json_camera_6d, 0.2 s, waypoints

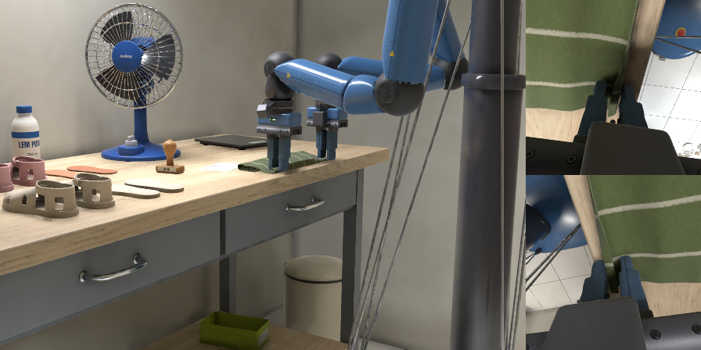R 164 -52 1791, 0 99 17, -80 -11 58, 17. L 37 -24 1622, -1 99 17, 81 11 -58, 17. Base. Camera 1124, 1 -99 -17
{"right": {"position": [0.164, -0.052, 1.791], "rotation": [-0.594, 0.134, -0.793, -0.805, -0.105, 0.584], "gripper": 0.017}, "left": {"position": [0.037, -0.024, 1.622], "rotation": [0.592, -0.131, 0.796, 0.806, 0.110, -0.581], "gripper": 0.017}, "base": [0.000, 0.000, 0.000]}

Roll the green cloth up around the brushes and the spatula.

{"right": {"position": [0.164, -0.052, 1.791], "rotation": [-0.593, 0.134, -0.794, -0.805, -0.104, 0.584], "gripper": 0.021}, "left": {"position": [0.037, -0.024, 1.621], "rotation": [0.591, -0.131, 0.796, 0.806, 0.108, -0.581], "gripper": 0.021}, "base": [0.000, 0.000, 0.000]}
